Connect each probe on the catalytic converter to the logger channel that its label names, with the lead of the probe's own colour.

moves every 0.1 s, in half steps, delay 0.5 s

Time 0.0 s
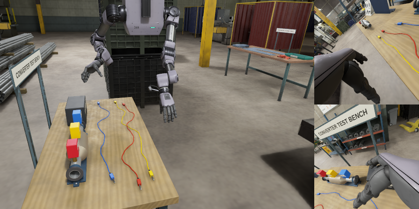C523 R392598599528560425404516476096t515488623i526605624m505606625r484606622l460602603e374552715 L512640539500600500473500596096t515512623i526395624m505394625r484394622l460398603e519566640

hold
R505492494497496502500
R513478484495492506500
R523460470491484511500
R531446457486478515500
R535438452483474517500
R536434450483472517500
R536436450484474519500
R535436449483474517500
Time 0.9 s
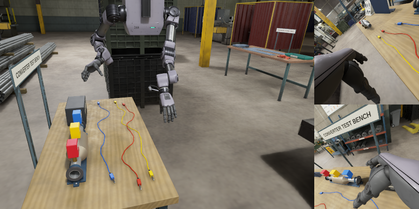C523 R395594596530558424405510470096t515488623i526605624m505606625r484606622l460602603e374553713 L512640539500600500473500596096t515512623i526395624m505394625r484394622l460398603e519566640

R538436449483472517500
R535436452483474517500
R536436450483474517500
R538436449484474519500
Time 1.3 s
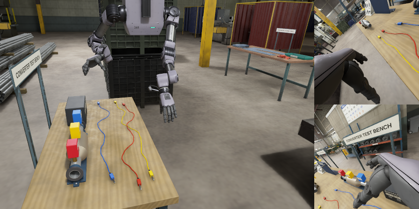C523 R401582587537554424412496453096t515488623i526605624m505606625r484606622l460602603e370555707 L512640539500600500473500596096t515512623i526395624m505394625r484394622l460398603e519566640

R531444457484478516500
R524458468488482511500
R513476481493490507500
R504490492497496502500
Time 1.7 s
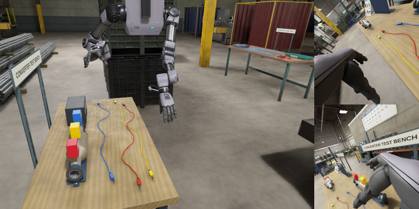C523 R411566574546549426426475437096t515488623i526605624m505606625r484606622l460602603e361556691 L512640539500600500473500596096t515512623i526395624m505394625r484394622l460398603e519566640

hold
hold
hold
L503500500
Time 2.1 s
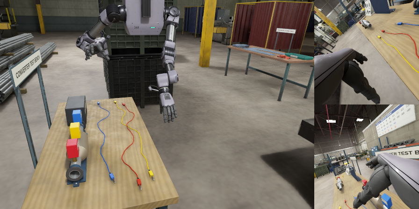C523 R416556567551548429438463431096t515488623i526605624m505606625r484606622l460602603e356555680 L511639539500600500473500596096t515512623i526395624m505394625r484394622l460398603e519566640

R500500500 L507498495499498498500
L516496491494496495500
L527492486490496492500
L536490482488494489500
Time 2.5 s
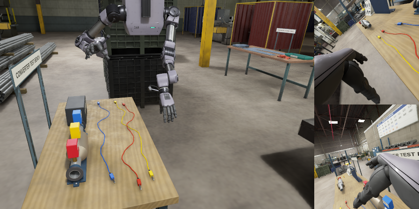C523 R416556567552547429438463430096t515488623i526605624m505606625r484606622l460602603e355554679 L512640539500600500473500596096t515512623i526395624m505394625r484394622l460398603e519566640

L549482476483492485500
L557474470477492482500
L563470468475492481500
L565462464471494479500
